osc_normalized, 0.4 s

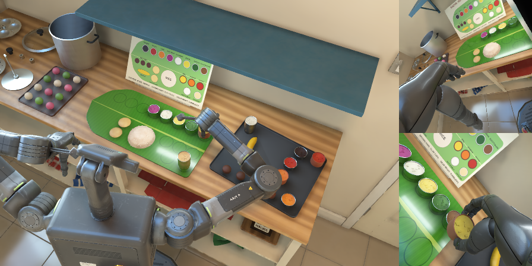R 564 -253 110, 1 0 -100, 100 -1 1, 49, tips 15 14 124, 24 78 125, 6 78 125, -10 43 56, -22 42 51. L 225 157 325, 0 0 -100, -100 0 0, 96, tips 15 12 123, 21 -106 124, 4 -106 125, -13 -107 122, -28 -104 102. Base. Camera -357 -304 1307, 60 5 -80, 11 -99 3

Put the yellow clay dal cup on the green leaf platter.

[-0.045, 0.608, -0.068, -0.003, 0.002, 0.066, 0.28, -0.007, 0.001, 0.000, 0.000, 0.000, 0.000, 0.000, 0.000, 0.000, 0.000, 0.000, 0.000, 0.000, 0.000, 0.000, 0.002, 0.004, -0.001, 0.000, 0.000, 0.000, -1.00, 0.000, 0.000, 0.000, 0.000, 0.000, 0.000, 0.000, 0.000, 0.000, 0.000, 0.000, 0.000, 0.000, 0.000, 0.000, 0.000, 0.000, 0.000]
